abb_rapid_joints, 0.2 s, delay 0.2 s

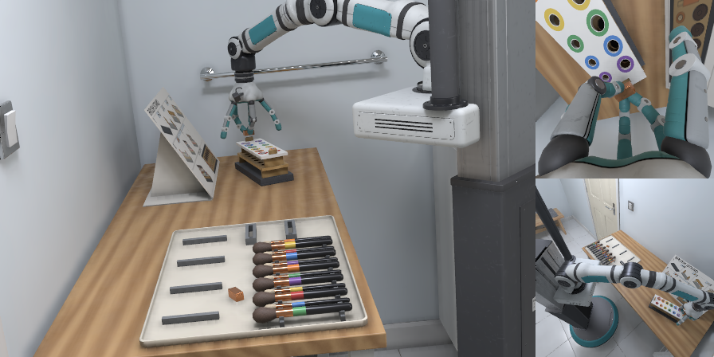R joints 4 68 43 1 68 18, 798 -48 120, 2 2 -100, 92 -39 1, 11, tips 0 -15 146, 91 -30 145, 7 11 145, -8 10 145, -89 -29 145. Torso joints 722. Base. Camera -885 1477 571, 70 -66 -26, -70 -71 -10
MoveAbsJ [4.2,68.4,42.9,1.3,67.6,18.2], vmax, fine, tool0;
g_MoveTo 10.8;
Set_thumb [0.0,-14.6,145.6];
Set_index [90.8,-29.8,144.7];
Set_middle [7.2,10.6,145.1];
Set_ring [-7.6,10.2,144.8];
Set_little [-89.2,-28.7,144.7];
Set_torso [722.0];
Set_base [0.0,0.0,0.0];

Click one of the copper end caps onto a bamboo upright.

MoveAbsJ [4.1,69.4,42.3,1.3,67.2,18.3], vmax, fine, tool0;
g_MoveTo 17.0;
Set_thumb [0.0,17.8,120.4];
Set_index [91.3,-29.2,144.5];
Set_middle [1.2,-17.4,126.1];
Set_ring [-3.4,-14.8,128.7];
Set_little [-89.2,-28.6,144.7];
